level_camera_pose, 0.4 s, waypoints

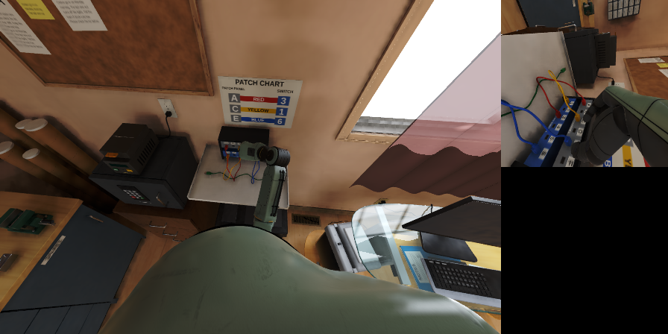R 5 638 560, 12 68 73, -99 0 17, 30, tips 19 22 149, 19 90 150, 8 52 89, -13 48 80. Head -15 54. Camera 826, 0 81 59, 100 0 0
R501660390512568573401500517030t500500500i500500500m500500500r500500500 E500500

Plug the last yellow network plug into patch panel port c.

R519657377521567571404501528031
